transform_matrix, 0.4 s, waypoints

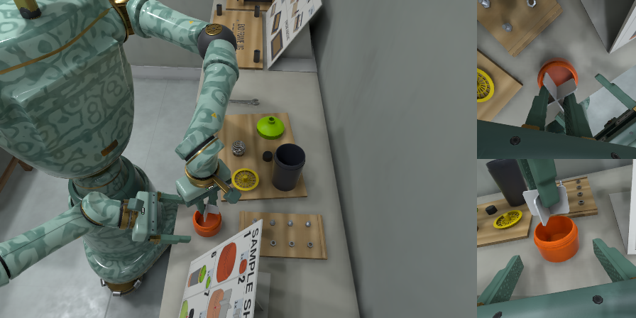R 481 -61 41, 70 61 -38, 65 -76 -1, 96. L 527 -24 102, 1 0 -100, -38 -92 0, 21. Base. Camera 791 -320 781, -32 53 -79, 84 55 2
right matrix: 0.296 0.653 0.697 0.481 0.243 -0.758 0.606 -0.061 0.924 -0.010 -0.383 0.041; gripper: 0.096
left matrix: 0.924 -0.381 0.009 0.527 -0.381 -0.924 0.001 -0.024 0.008 -0.004 -1.000 0.102; gripper: 0.021
base: 0.000 0.000 0.000

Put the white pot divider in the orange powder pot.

left matrix: 0.924 -0.381 0.009 0.525 -0.381 -0.924 0.001 -0.026 0.008 -0.004 -1.000 0.081; gripper: 0.017
